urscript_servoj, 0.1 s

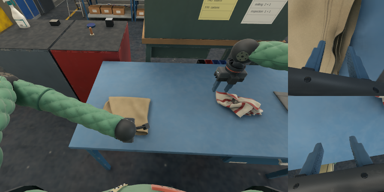R joints 101 73 -111 127 86 -79 56, 586 -379 1032, -1 0 -100, -4 -100 0, 50. L joints 70 38 -114 138 26 -87 18, 460 68 843, 43 -2 -90, -90 4 -43, 40. Torso joints 767. Base. Head 0 50. Camera 138 -3 1522, 64 0 -77, 0 -100 0
servoj([1.7551, 1.2802, -1.9353, 2.2199, 1.4993, -1.3874, 0.9795]) # right
rq_move(139) # right
servoj([1.2143, 0.6587, -1.9951, 2.4152, 0.4561, -1.5185, 0.3208]) # left
rq_move(162) # left
set_torso([0.767])
set_base([0.000, 0.000, 0.0000])
set_head([0.0009, 0.8725])

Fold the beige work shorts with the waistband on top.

servoj([1.2116, 0.6667, -1.9758, 2.4258, 0.5664, -1.4940, 0.3050]) # left
set_base([0.000, 0.000, -0.0001])
